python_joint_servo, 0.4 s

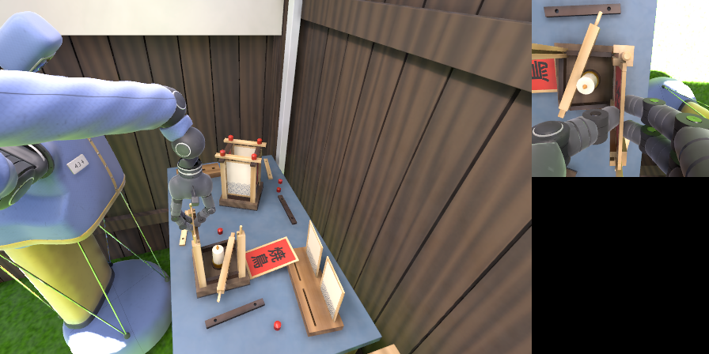R joints 142 41 -128 131 -67 31 -24, 553 -225 1044, -7 -2 -100, -96 -28 7, 0, tips 0 -11 176, 15 10 178, -15 11 178. Torso joints 591. Base. Camera 735 -776 1626, 4 80 -60, 100 -1 5
arm.servo_j([2.478, 0.708, -2.234, 2.283, -1.169, 0.549, -0.410])
arm.gripper.move(0.000)
arm.move_thumb(0.000, -0.011, 0.176)
arm.move_index(0.015, 0.010, 0.178)
arm.move_middle(-0.015, 0.011, 0.178)
torso.move(0.591)
base.move(0.000, 0.000, 0.000)

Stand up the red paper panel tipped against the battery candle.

arm.servo_j([2.438, 0.714, -2.239, 2.298, -1.154, 0.497, -0.397])
arm.move_thumb(0.000, 0.000, 0.171)
arm.move_index(0.015, 0.002, 0.175)
arm.move_middle(-0.015, 0.003, 0.175)
